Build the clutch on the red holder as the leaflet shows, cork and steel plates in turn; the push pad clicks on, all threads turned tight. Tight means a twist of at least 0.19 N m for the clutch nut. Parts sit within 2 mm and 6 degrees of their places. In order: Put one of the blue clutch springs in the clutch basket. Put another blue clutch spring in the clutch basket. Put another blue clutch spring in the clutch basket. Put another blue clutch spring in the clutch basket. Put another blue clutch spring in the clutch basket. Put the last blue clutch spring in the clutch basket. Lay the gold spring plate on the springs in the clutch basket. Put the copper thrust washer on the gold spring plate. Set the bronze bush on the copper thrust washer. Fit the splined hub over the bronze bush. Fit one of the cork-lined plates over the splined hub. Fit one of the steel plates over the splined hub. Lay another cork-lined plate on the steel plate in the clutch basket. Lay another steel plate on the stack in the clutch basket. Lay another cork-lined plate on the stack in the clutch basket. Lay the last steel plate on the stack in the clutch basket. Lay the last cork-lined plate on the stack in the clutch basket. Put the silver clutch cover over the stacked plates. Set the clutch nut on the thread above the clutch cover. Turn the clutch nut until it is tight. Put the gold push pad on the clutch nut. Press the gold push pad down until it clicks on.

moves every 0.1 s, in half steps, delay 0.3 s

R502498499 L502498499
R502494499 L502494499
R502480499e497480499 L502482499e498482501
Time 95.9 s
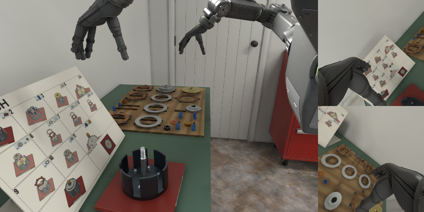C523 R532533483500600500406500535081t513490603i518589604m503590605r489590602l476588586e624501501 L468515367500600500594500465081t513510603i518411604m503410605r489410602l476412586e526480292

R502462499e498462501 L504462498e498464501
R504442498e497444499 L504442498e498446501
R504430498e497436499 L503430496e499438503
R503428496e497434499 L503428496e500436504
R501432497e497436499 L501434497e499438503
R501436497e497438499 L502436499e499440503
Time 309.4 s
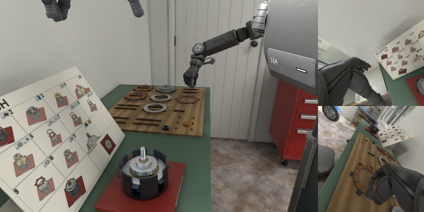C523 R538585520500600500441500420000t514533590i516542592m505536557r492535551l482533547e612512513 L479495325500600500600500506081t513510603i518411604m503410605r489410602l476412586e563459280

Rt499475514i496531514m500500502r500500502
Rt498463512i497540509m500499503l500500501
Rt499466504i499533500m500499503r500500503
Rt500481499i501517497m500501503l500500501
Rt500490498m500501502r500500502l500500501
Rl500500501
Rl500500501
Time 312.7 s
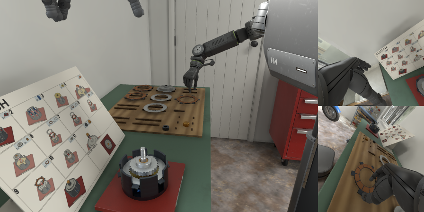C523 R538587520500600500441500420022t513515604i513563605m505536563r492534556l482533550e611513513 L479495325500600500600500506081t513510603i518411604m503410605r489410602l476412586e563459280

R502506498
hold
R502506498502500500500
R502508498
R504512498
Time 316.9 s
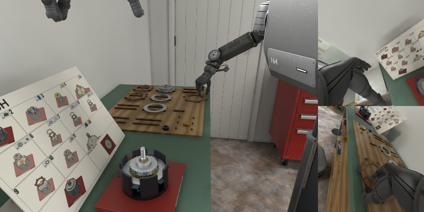C523 R554594520502600502418503443022t513515604i512564605m505537563r492534556l482533550e626511506 L479495325500600500600500506081t513510603i518411604m503410605r489410602l476412586e563459280

R528498502500508500500
R532498502500508500500
R534500502500508500500
R532500500500508500500
R528502500
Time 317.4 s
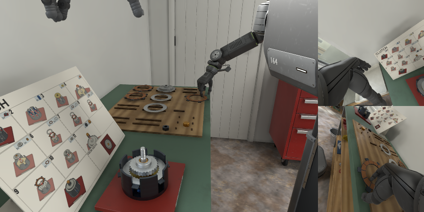C523 R557594521503600502416503446023t513515604i512564605m505537563r492534556l482533550e628511505 L479495325500600500600500506081t513510603i518411604m503410605r489410602l476412586e563459280

R522502501500506500500
R516504501i501499500
R512504499
R510504499500502500500
hold
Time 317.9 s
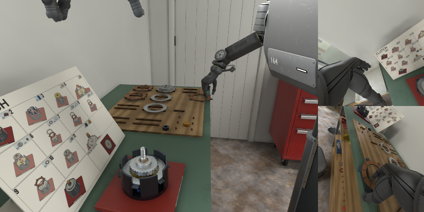C523 R562594521503600502414503450023t513515604i512564605m505537563r492534556l482533550e633511503 L479495325500600500600500506081t513510603i518411604m503410605r489410602l476412586e563459280

hold
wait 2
R500500500500502500500
R498500502
R498502502500504500500
R498502502
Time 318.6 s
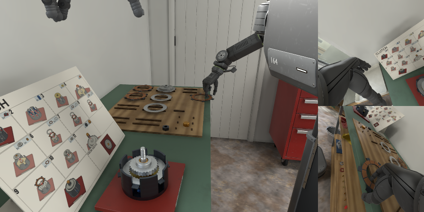C523 R563595521503600501413503451022t513515604i513564605m505537563r492534556l482533550e634511502 L479495325500600500600500506081t513510603i518411604m503410605r489410602l476412586e563459280

R498502502
hold
hold
Rt500502500i500498500
Rt500505500i500495500
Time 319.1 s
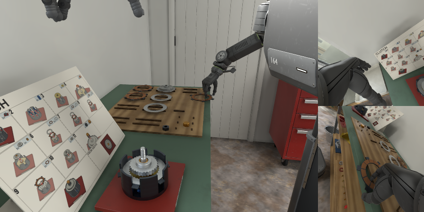C523 R562596522503600501412503452022t513515604i513563605m505537563r492534556l482533550e633511502 L479495325500600500600500506081t513510603i518411604m503410605r489410602l476412586e563459280

hold
Rt500504500i500496500
Rt500504500i500495500
hold
Rt500504499i500496499
Rt501513497i502487496m500500498r500500498l500500498
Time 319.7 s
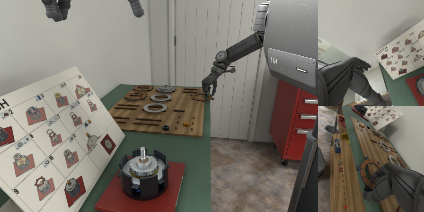C523 R562596522503600501412503452016t513519604i513559605m505537563r492534556l482533550e633511503 L479495325500600500600500506081t513510603i518411604m503410605r489410602l476412586e563459280

Rt502521493i503479492m500500497
Rt502523492i503478492r500500497l501500498
Rt502523492i503478492m500500497l501500498
Rr500500498
Rm500500497r500500498l500500498
Rr500500498l500500498
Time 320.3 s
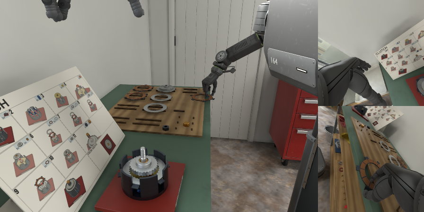C523 R562596522503600501412503452012t513522604i513556605m505537560r492533553l482533548e633511503 L479495325500600500600500506081t513510603i518411604m503410605r489410602l476412586e563459280

hold
Rm500500497r500500498l500500498
hold
R502496498
R502492498t501522492m500501498r500501499l500501499
R498482500
R482468503
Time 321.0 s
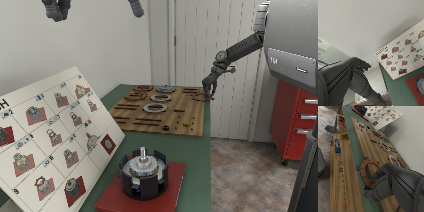C523 R562596522503600501412503452012t513522604i513556605m505537554r492533549l482533544e633511502 L479495325500600500600500506081t513510603i518411604m503410605r489410602l476412586e563459280

R464454506
R438442508i504477491r499501499l500501499
R420438503
R408440478500496502500
R405446448500490502500t506521493r500501499
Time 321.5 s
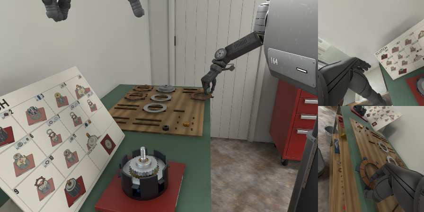C523 R560592522503600501412503452012t512523604i513557605m505538553r492534548l482534543e632509503 L479495325500600500600500506081t513510603i518411604m503410605r489410602l476412586e563459280

R406452414500484502500
R409456387500480502500
R412460371500478502500t508521493i497476490r500501500e439484526
R413462363498478502500
R417464359498476502500t508521492
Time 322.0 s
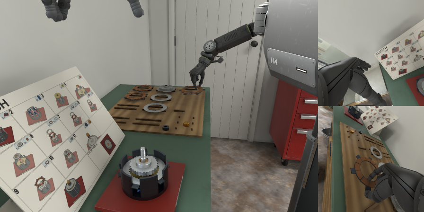C523 R543581517503600502414503449011t510524604i519556605m505538553r492536547l482535543e623504509 L479495325500600500600500506081t513510603i518411604m503410605r489410602l476412586e563459280

R421466357498476502500
R423466355498476502500
R427466352498476502500
R429468350498476502500t506522492
R434470348498476502500
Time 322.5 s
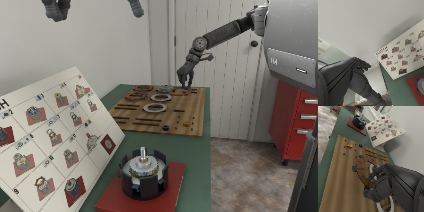C523 R526574492502600502423503437012t514523604i519556605m505538553r492536547l482535543e609501514 L479495325500600500600500506081t513510603i518411604m503410605r489410602l476412586e563459280

R438472348498476502500
R440474345498476502500
R444474343498476502500
R446476343498476502500e347510463
R450478341498476502500e347504449
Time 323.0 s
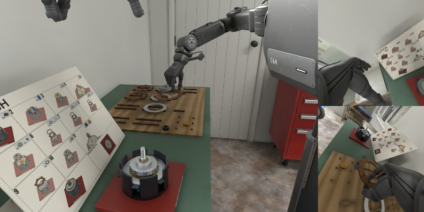C523 R512569463502600502434503425012t518522604i519556605m505538553r492536547l482535543e587503516 L479495325500600500600500506081t513510603i518411604m503410605r489410602l476412586e563459280

R454482341498476502500
R458484340498476500500
R462488338498476500500
R466488338498476502500
R470492338498476502500e377502387
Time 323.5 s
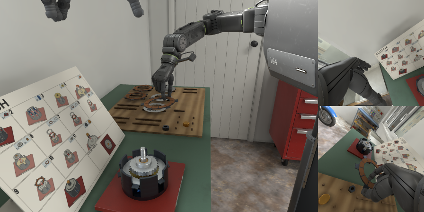C523 R501565436501600502446502416012t518522604i519556605m505538553r492536547l482535543e557505509 L479495325500600500600500506081t513510603i518411604m503410605r489410602l476412586e563459280

R474494335498478502500
R476496335498478502500
R480496339498478502500
R483498349498478502500
R488498376498482502500
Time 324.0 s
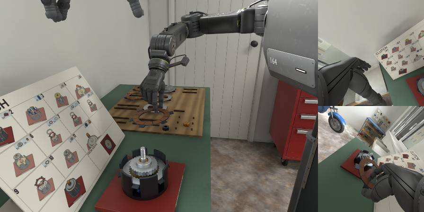C523 R493563402501600501461501408012t519522604i519556605m505538553r492536547l482535543e532506490 L479495325500600500600500506081t513510603i518411604m503410605r489410602l476412586e563459280

R490500410498488502500e465504414
R495498448
hold
R500498494498498500500
hold
